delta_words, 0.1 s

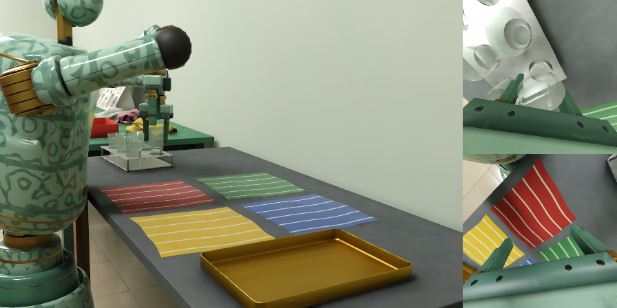R -210 182 1384, 0 100 0, -6 0 100, 110. L -258 299 1731, -1 100 0, 98 1 -19, 60. Base. Camera 400, 1 20 98, 100 -3 0

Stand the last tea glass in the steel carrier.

R right 0 L down 6 close 3 B500500500
